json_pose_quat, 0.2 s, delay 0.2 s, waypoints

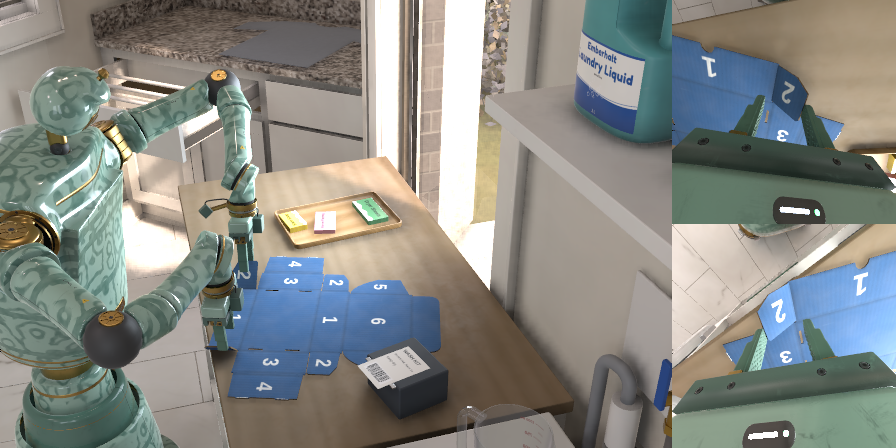R 431 -137 64, 0 11 -99, 1 99 11, 52. L 421 140 64, 1 -13 -99, 0 99 -13, 52. Base. Camera 813 -1419 1057, -10 86 -49, 99 9 -3
{"right": {"position": [0.431, -0.137, 0.064], "rotation": [0.002, -0.004, -0.998, -0.056], "gripper": 0.052}, "left": {"position": [0.421, 0.140, 0.064], "rotation": [0.004, -0.001, 0.998, -0.063], "gripper": 0.052}, "base": [0.000, 0.000, 0.000]}

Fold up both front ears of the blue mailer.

{"right": {"position": [0.432, -0.093, 0.075], "rotation": [0.000, -0.004, -0.988, -0.152], "gripper": 0.050}, "left": {"position": [0.421, 0.096, 0.076], "rotation": [0.003, -0.001, 0.987, -0.159], "gripper": 0.050}}
